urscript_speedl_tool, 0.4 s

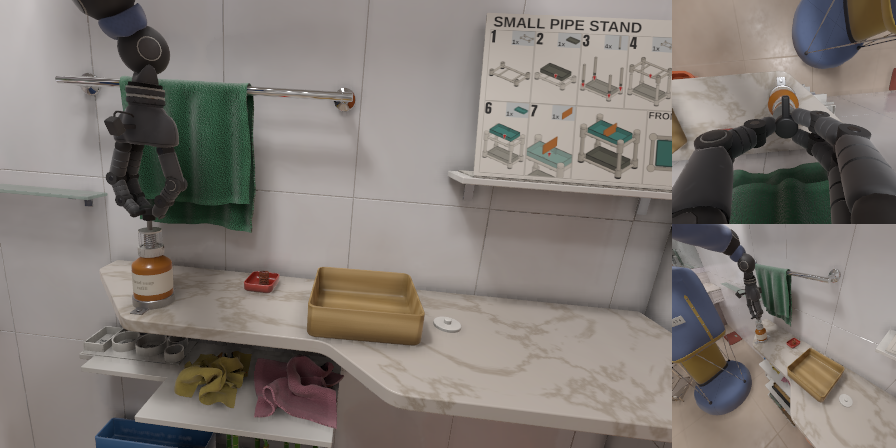R -335 152 649, -4 100 1, -97 -4 23, 18, tips 0 -21 175, 15 19 177, -15 21 178. Camera 345, 2 25 97, 100 -7 0

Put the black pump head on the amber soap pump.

speedl(in_tool([-0.001, 0.001, 0.007, 0.00, 0.00, 0.00]), a=5)
rq_move(251)
set_thumb([0.000, 0.024, -0.015])
set_index([0.000, -0.017, -0.009])
set_middle([0.000, -0.016, -0.010])
